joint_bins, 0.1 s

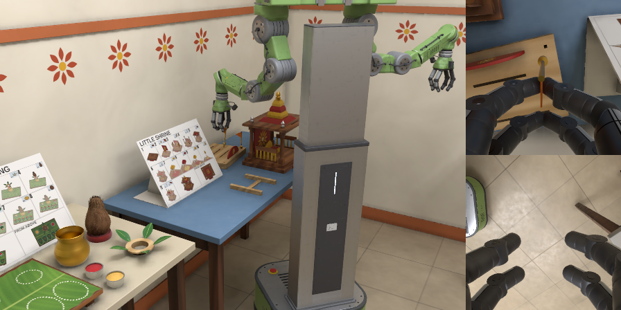R joints 82 20 55 43 105 164 108, 155 -707 401, 0 0 -100, 9 -100 0, 40, tips 18 -28 147, 18 28 147, -18 27 147, -18 -27 147. L joints 16 -24 63 58 38 -118 -30, 441 310 199, 1 4 -100, -60 80 3, 0, tips 18 3 146, 18 -7 146, -18 -4 145, -18 5 145. Torso joints 843. Base. Camera -1777 885 895, 90 -26 -34, -28 -96 0

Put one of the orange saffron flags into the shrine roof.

128 128 129 128 128 128 128 81 128 128 128 128 128 128 128 128 128 128 128 128 121 124 140 130 136 114 126 0 128 128 128 128 128 128 128 128 128 128 128 128 128 128 128 128
